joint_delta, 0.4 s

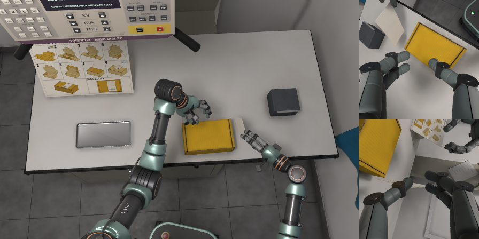R joints 8 14 89 85 -62 -83, 583 -130 1013, 51 83 -23, -1 27 96, 20, tips 0 -19 146, 12 17 147, -12 18 146. L joints 42 -7 76 28 -111 -30, 606 60 1061, 2 -52 -85, -69 61 -39, 30, tips 0 24 145, 12 -23 147, -12 -23 147. Torso joints 811. Base. Camera 171 57 2234, 33 7 -94, 22 -98 1

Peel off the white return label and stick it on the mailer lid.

R492436552414492549499i500500500m500500500 L679424265347465472501t500500500i500500500m500500500 B500500500
